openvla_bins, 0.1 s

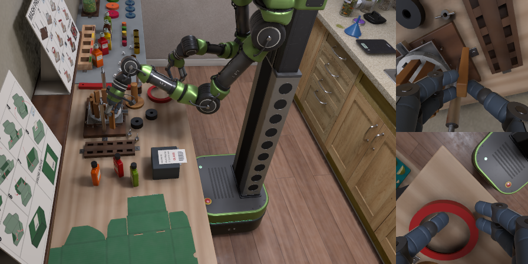R -119 -278 1838, -9 72 69, 85 41 -32, 32, tips 0 -25 145, 12 24 146, -12 24 147. L -367 -86 1489, -34 56 75, -38 65 -66, 8, tips 0 13 145, 12 -12 147, -12 -11 147. Base. Camera 1170, 9 -71 -69

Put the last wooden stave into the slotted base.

128 128 128 128 128 128 64 128 128 128 128 128 128 128 128 128 133 115 140 127 140 140 0 128 128 128 128 128 128 128 128 128 128 128 128
